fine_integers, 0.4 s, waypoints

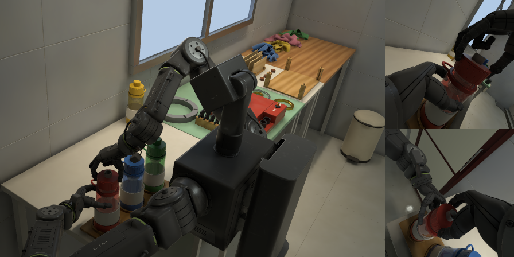R 345 118 996, -1 0 -100, 90 43 0, 54, tips 11 5 104, 21 72 105, 5 73 105, -9 36 47, -18 35 43. L 349 124 923, -50 -81 -31, -85 52 0, 61, tips 12 -3 105, 20 -77 106, 6 -76 105, -8 -35 47, -18 -34 43. Base. Camera -254 817 1736, 39 -77 -51, -85 -52 13
34524,11847,99571,-16770,-26486,16,5432,1120,532,10435,2055,7186,10501,532,7263,10487,-861,3612,4739,-1819,3469,4331,34914,12444,92350,9472,-16944,6896,6136,1224,-253,10483,1957,-7676,10584,563,-7620,10520,-817,-3452,4740,-1816,-3441,4316,0,0,0

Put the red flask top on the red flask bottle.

34509,11942,99495,-26262,-17251,25,3952,1533,3128,10140,1853,5883,10502,541,6165,10399,-871,3636,4728,-1788,3467,4327,34870,12303,92347,9481,-16945,6908,4633,1424,-3447,10082,1859,-6125,10580,544,-6176,10329,-897,-3526,4666,-1808,-3511,4244,-7,-2,1
